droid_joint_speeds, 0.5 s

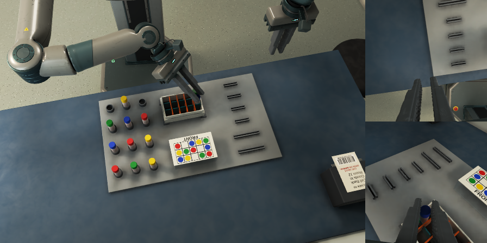R joints 83 6 -90 113 -136 66 63, 539 231 888, 42 58 -70, 80 -60 -1, 19. L joints 130 76 -111 113 106 -103 45, 461 479 1013, -1 0 -100, 14 -99 0, 17. Torso joints 600. Base. Camera 1053 152 1791, -42 2 -91, 6 100 0

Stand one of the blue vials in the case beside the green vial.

[0.00, 0.00, 0.00, -0.01, 0.00, 0.00, 0.00, 1.00, 0.00, 0.00, 0.00, 0.00, 0.00, 0.00, 0.00, 0.87, 0.000, 0.000, 0.000, 0.000]
